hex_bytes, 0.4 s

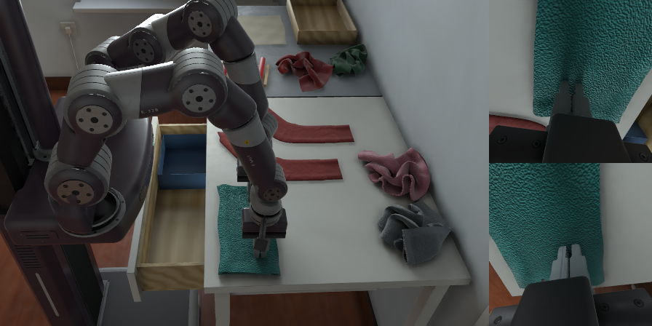R 55 858 639, -4 100 0, 100 4 5, 6. L 42 858 813, -4 100 0, -100 -4 -5, 6. Base. Camera 1015, 1 67 74, 100 -2 0

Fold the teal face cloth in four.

7FB86968B7FB809853D807F47FC733800800800E37800800800
